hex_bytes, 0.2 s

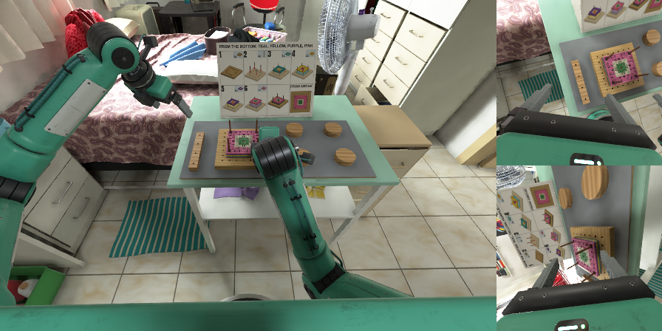R 50 417 443, -1 59 81, 1 81 -59, 82. L -223 336 511, 18 90 39, 91 -1 -41, 108. Base. Camera 558, 0 76 65, 100 0 0

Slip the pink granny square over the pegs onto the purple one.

9AE7797607FC80C80D22C80080080080080080005A800800800
